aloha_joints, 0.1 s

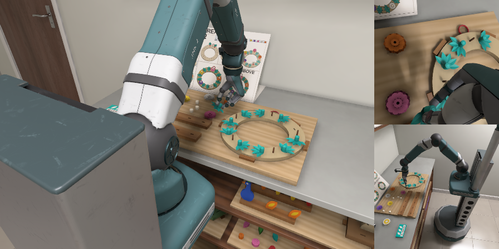R joints -8 42 91 44 66, 598 115 100, -29 51 -81, 45 -67 -59, 3, tips 15 34 125, 16 59 126, 7 45 65. Torso joints 642. Base. Camera -195 -259 595, 69 46 -56, 54 -84 -3
[-0.143, 0.738, 1.591, 0.771, 1.154, 0.03, 0.015, 0.034, 0.125, 0.016, 0.059, 0.126, 0.007, 0.045, 0.065, 0.642, 0.000, 0.000, 0.000]

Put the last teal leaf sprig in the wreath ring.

[-0.058, 0.760, 1.551, 0.869, 1.462, 0.00, 0.016, 0.042, 0.123, 0.017, 0.052, 0.124, 0.007, 0.045, 0.065, 0.642, 0.000, 0.000, 0.000]
